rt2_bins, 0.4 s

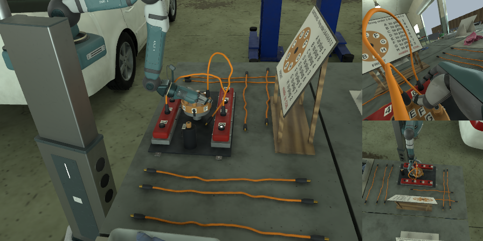R 241 -475 985, 73 -45 -52, -53 -85 -1, 21, tips 15 24 124, 16 75 125, 6 44 70. Base. Camera -868 -917 1660, 75 38 -55, 41 -91 -7

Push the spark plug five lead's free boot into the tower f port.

0 124 130 130 144 145 133 205 128 128 128 129 125 128 128 127 129 128 128 128
